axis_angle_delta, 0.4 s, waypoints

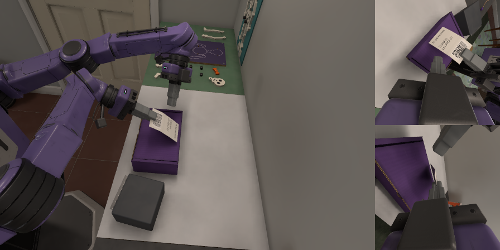R 547 77 156, 83 -25 -50, 48 -15 87, 0. L 621 135 149, -27 -56 -79, -85 -25 47, 0. Base. Camera 509 -376 669, 21 60 -77, 97 -24 8

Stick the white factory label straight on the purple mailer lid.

right position: -1.9 0.8 -4.1; rotation: -0.05 0.06 1.00 0.5; gripper: 0.0
left position: -0.8 -3.6 -1.8
base: 0.0 0.0 0.0
